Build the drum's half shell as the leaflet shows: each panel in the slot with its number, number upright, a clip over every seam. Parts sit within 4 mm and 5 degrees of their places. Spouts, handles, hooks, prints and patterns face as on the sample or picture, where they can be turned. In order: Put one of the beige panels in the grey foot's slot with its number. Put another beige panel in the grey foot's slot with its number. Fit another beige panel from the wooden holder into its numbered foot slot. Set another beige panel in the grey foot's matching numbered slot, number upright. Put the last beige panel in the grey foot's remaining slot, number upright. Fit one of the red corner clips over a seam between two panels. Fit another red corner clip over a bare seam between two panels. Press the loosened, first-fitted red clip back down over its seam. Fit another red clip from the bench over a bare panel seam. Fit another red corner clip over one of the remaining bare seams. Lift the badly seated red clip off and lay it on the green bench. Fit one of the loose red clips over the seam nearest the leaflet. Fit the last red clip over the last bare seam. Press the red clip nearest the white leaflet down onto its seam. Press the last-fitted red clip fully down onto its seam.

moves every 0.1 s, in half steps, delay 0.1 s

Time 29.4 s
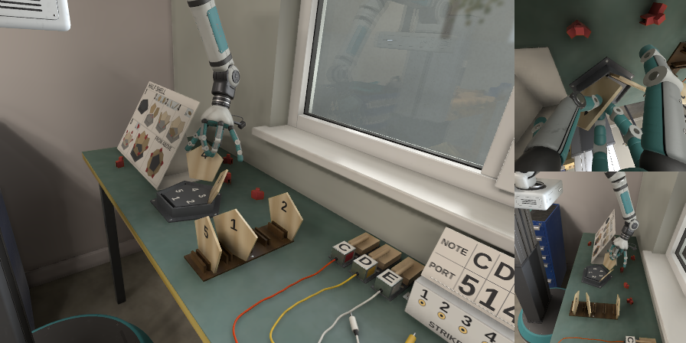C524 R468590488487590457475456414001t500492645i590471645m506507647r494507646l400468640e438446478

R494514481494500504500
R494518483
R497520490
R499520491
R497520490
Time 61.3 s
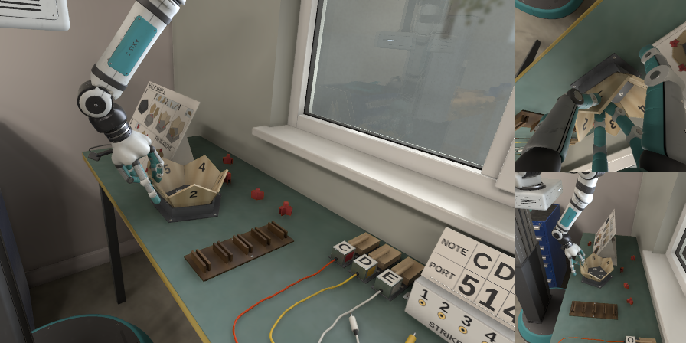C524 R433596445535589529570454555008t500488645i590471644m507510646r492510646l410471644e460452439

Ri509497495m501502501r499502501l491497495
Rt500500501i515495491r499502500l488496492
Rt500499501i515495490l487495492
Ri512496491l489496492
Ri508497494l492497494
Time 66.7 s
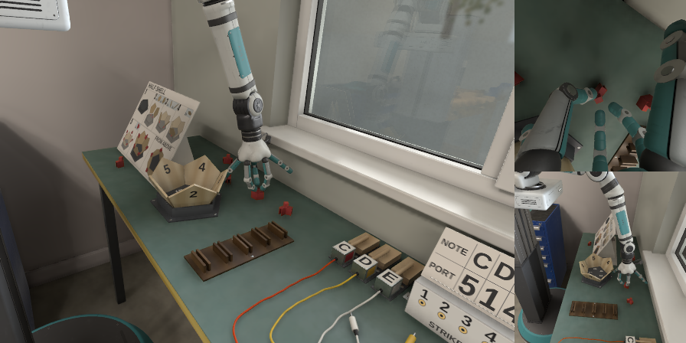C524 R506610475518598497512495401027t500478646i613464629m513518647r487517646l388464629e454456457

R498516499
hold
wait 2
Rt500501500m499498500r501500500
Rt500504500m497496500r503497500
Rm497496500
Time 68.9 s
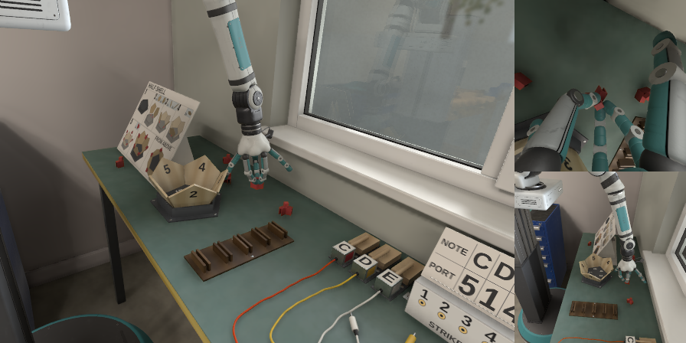C524 R506602475518598497502497400006t500487646i603467637m506509647r494508646l397467638e454449456

R457432473497508507500t500524484i493502504m487480484r513483486l505502503
R447446465497502507500t500526481i493502504m486478481r514481483l505502503
R440458460495496509500t500527480i493502504m485477480l504501502
R437466457494492510500i494502503l504501502
R438468455496492509500m485476480r514481483l504501502
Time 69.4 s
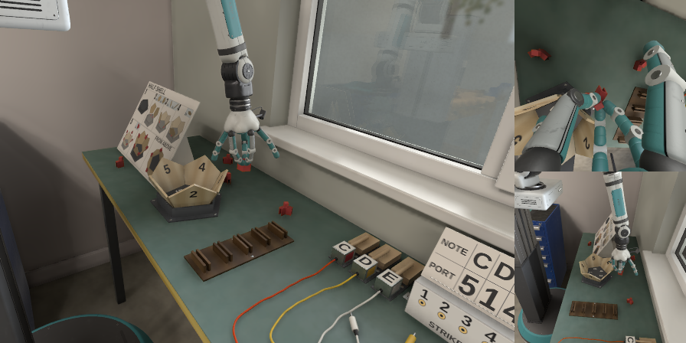C524 R493585467512599494497495400005t500488646i593470643m506509647r494507645l405469643e450429453

R437468452499492508500
R437470452500490506500t500524483i498500501m486478482r513483485l503501501
R438474449502488505500t500519488m489482487r510487489l503501501
R439478447506488502500
R441486441513490499500t500522485m488480484r511485487
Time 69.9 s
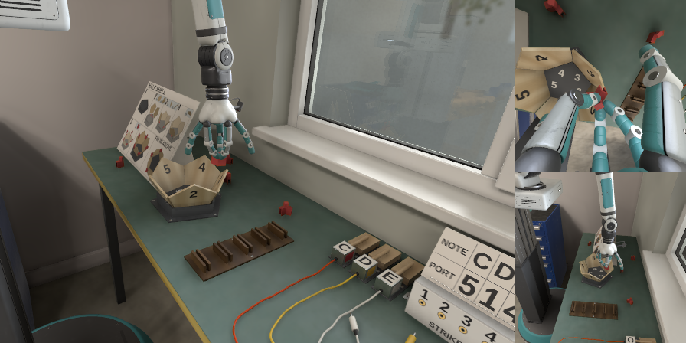C524 R476577454506600495507494400005t500487646i589471645m507508647r495507645l410471645e447416447

R443494436521492495500t500525482m486478482r512482485
R448508433531496492500t500527480i501500500m485477480r513480483
R452522435536500490500
R449534442539506493500t500525482m486479482r512482485
R445538449536512496500t500523485i499500500m487480485r510484487l501500500
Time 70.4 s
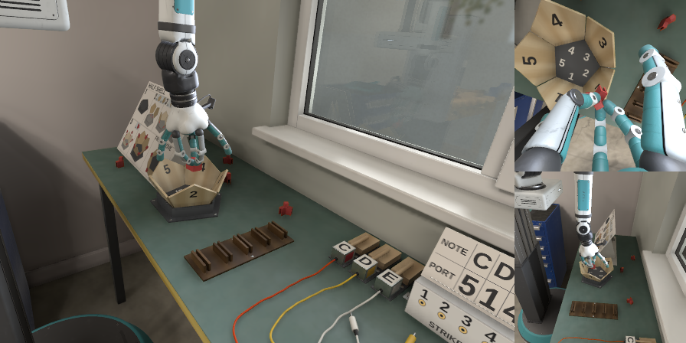C524 R462578438512598518513516402005t500487646i589471645m507508647r495507645l411471645e451415426

R441542458530514499500t500520487m489483487r509486489
R440546466525514501500
R450546479518512503500l499500500
R463540490510510502500
R479524498504506501500
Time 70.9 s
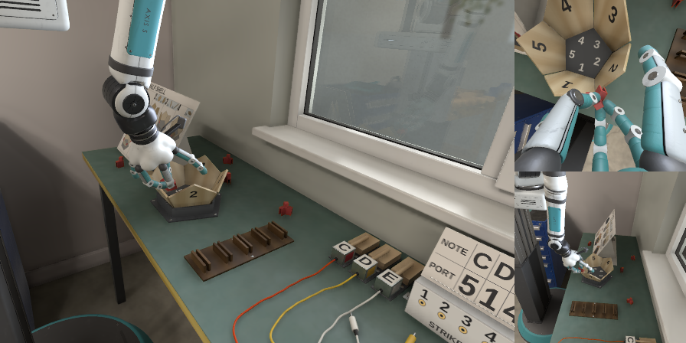C524 R447589428516589542502542409006t500487647i588471646m507508647r495508645l412471645e457434397

hold
R500500500500500500500i501500500m489482486r508485488
hold
R498498499
R498498499501502498500
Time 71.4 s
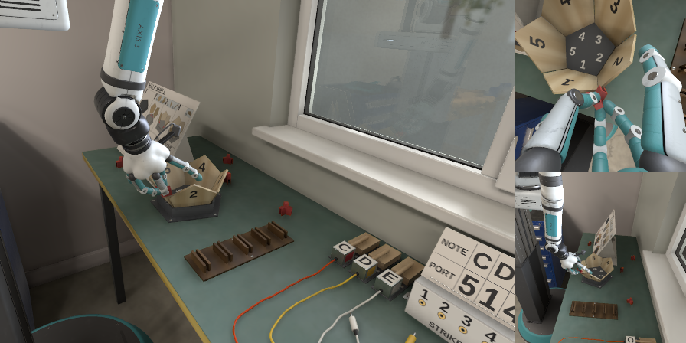C524 R445593428517589543499544410006t500487647i589471645m507508647r494507645l411471645e457438394

R496500499503510493500
R494502498508518486500
R494506498508522484500
R496506500506520485500
R497506503504512491500
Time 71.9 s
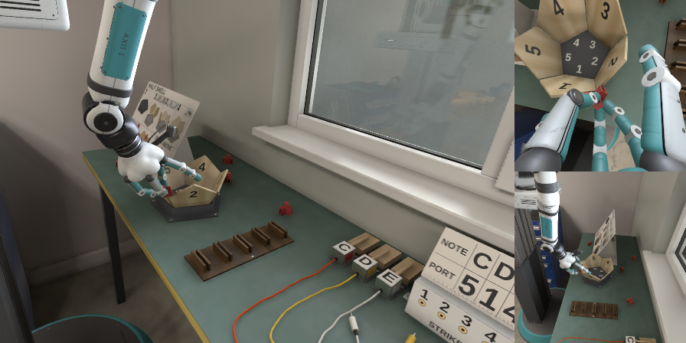C524 R445593428529585544492548413005t500487647i589471645m506508647r494507645l411471645e457444389

R499508504
R500508504
R500506506
R502500505498498506500t500521486m489481486r508484489
R506498507496496509500t500524484m488479484r509482487
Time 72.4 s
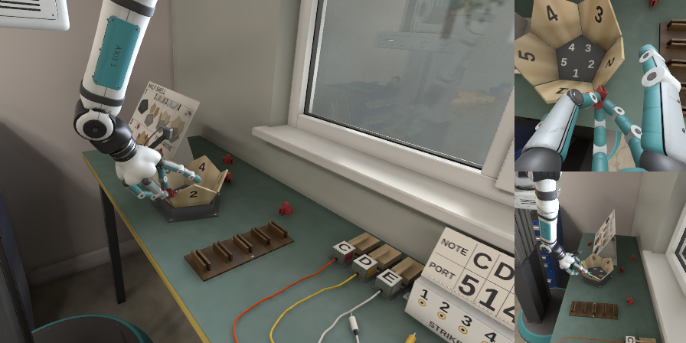C524 R445595429535583544490550414005t500487647i589471645m507508646r494507645l411471645e457448389

R508498507498494510500t500526481m486478481r511481485
R505500504501494509500t500528480m486477480r511480484
hold
hold
R501500503
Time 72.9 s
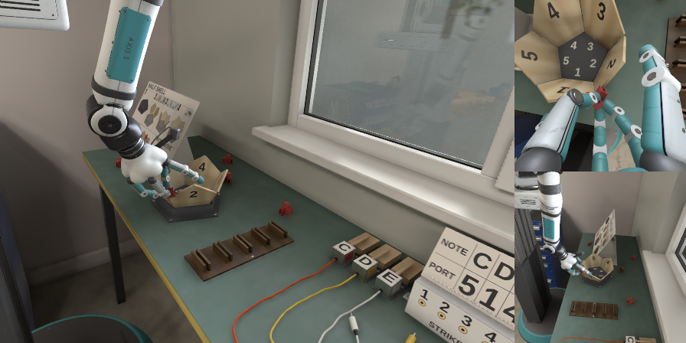C524 R446595429527585544489549413005t500487646i589471645m506507646r494507645l411471645e458444392

hold
R501502503500498500500
R501504503
R502508505501498503500
R503512508
R505516510
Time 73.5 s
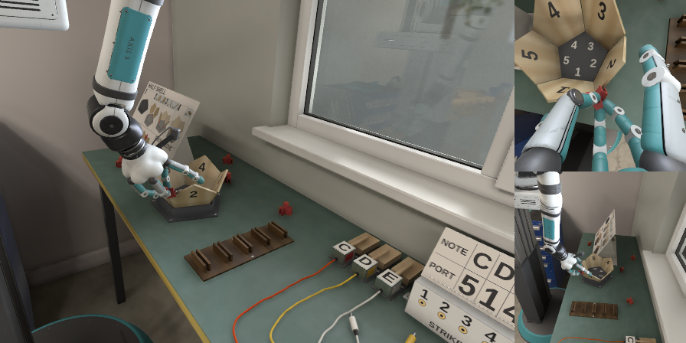C524 R446595429526585545490549413005t500487647i589471645m507507646r494507645l411471645e458444392

R505514510t500528479m484480482r514482485
hold
R506512507
hold
R508512507501498503500
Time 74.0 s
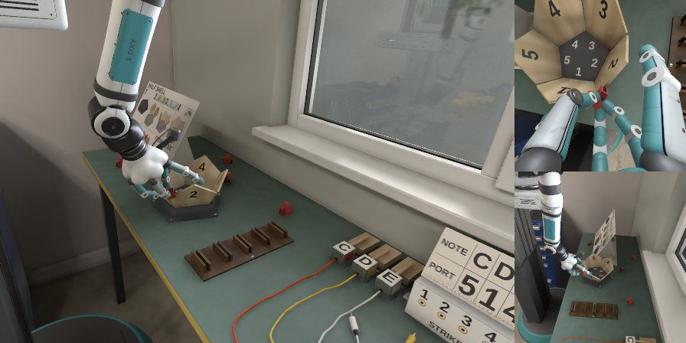C524 R446595430525585545490549413004t500486647i589471645m506506645r495506644l411471645e458444393

R510516508505494508500
R512520507510490514500
R514522508511486517500
R514526508511488515500
R512530513507494509500
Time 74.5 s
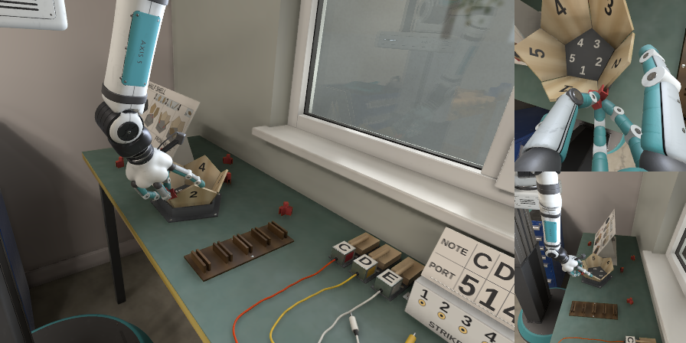C524 R446596430514584552491553416004t500486647i589471645m506506645r495506644l411471645e458444391

R509530516
R504526517499498502500
R504518512
R500508506498502499500
R495502502497504497500
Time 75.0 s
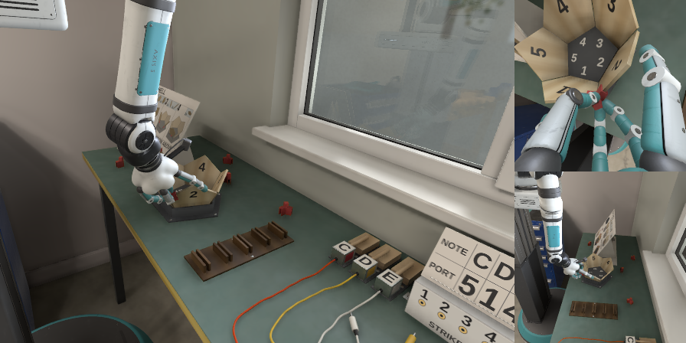C524 R447599430509583555492556418004t500486646i589471645m506506645r495506644l411471645e458447391

R494500504491504495500
R493500506487504495500
R493510512488502498500
R498520516492500499500m483479481r513481483
R498520516495500502500
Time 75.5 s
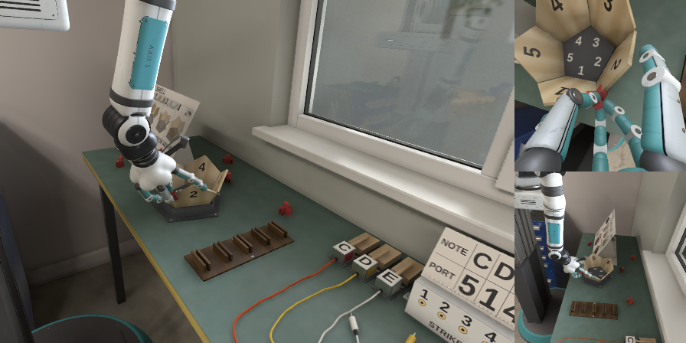C524 R447599431514586549491550414005t500487646i589471645m507507646r496507645l411471645e459445394

R499518515
R497510507500500500500
R497502503503500499500
R497500501
hold
